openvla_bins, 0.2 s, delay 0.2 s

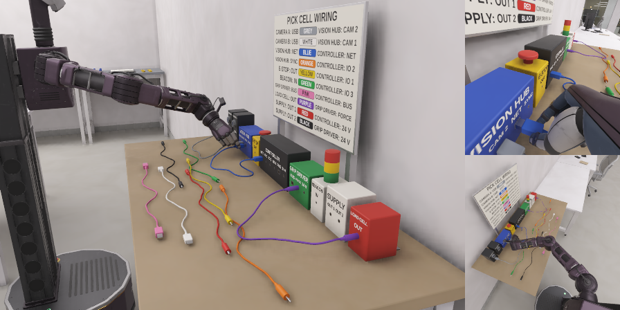R 16 -37 1354, 56 72 42, 32 28 -91, 4, tips 12 28 104, 13 52 106, 6 38 53, -9 36 47, -18 35 43. Base. Camera 417, -2 -95 -30

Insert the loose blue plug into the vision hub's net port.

130 128 130 130 131 130 0 128 128 128 128 128 128 128 128 128 128 128 128 128 128 128 128 128 128
